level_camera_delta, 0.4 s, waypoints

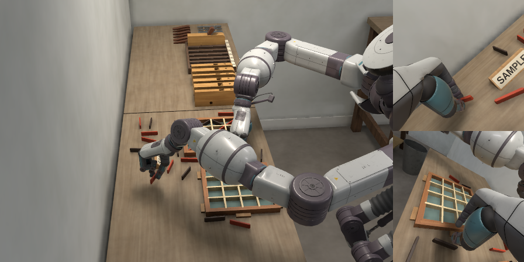R 148 1048 1426, -3 100 -8, -33 -8 -94, 5, tips 22 40 153, 24 76 155, 8 54 93. L -168 1055 1312, -7 100 2, 98 7 -18, 0, tips 21 -43 153, 25 -64 155, 9 -54 84. Base. Camera 1109, -1 55 83, 100 2 0

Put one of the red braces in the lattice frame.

R499508523500505499501t500500500i500500500m500500499 L584477454502516499500t501494498i500501499m500499499 B499500500
